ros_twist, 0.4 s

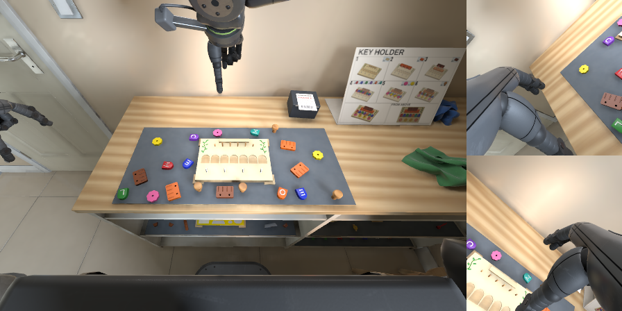R 504 30 352, 0 0 -100, 100 0 0, 81, tips 13 -11 103, 20 89 104, 5 90 105, -9 33 56, -18 32 51. L 369 430 290, -2 -2 -100, -100 6 2, 81, tips 13 11 103, 20 -89 104, 5 -90 105, -9 -34 56, -18 -33 50. Base. Head 0 54. Camera 125 1 566, 59 0 -81, 0 -100 0

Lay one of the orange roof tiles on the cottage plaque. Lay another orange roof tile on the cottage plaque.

right_twist: {linear: {x: 0.000, y: 0.001, z: 0.000}, angular: {x: 0.00, y: 0.00, z: 0.00}}
right_gripper: {position: 0.081}
right_thumb: {thumb_x: 0.000, thumb_y: 0.000, thumb_z: 0.000}
right_index: {index_x: 0.000, index_y: 0.000, index_z: 0.000}
right_middle: {middle_x: 0.000, middle_y: 0.000, middle_z: 0.000}
right_ring: {ring_x: 0.000, ring_y: 0.000, ring_z: 0.000}
right_little: {little_x: 0.000, little_y: 0.000, little_z: 0.000}
left_twist: {linear: {x: 0.071, y: -0.192, z: -0.211}, angular: {x: -0.20, y: 0.08, z: -1.54}}
left_gripper: {position: 0.081}
left_thumb: {thumb_x: 0.000, thumb_y: 0.000, thumb_z: 0.000}
left_index: {index_x: 0.000, index_y: 0.000, index_z: 0.000}
left_middle: {middle_x: 0.000, middle_y: 0.000, middle_z: 0.000}
left_ring: {ring_x: 0.000, ring_y: 0.000, ring_z: 0.000}
left_little: {little_x: 0.000, little_y: 0.000, little_z: 0.000}
cmd_vel: {linear: {x: 0.000, y: 0.000}, angular: {z: 0.000}}
head: {pan: 0.00, tilt: 0.00}
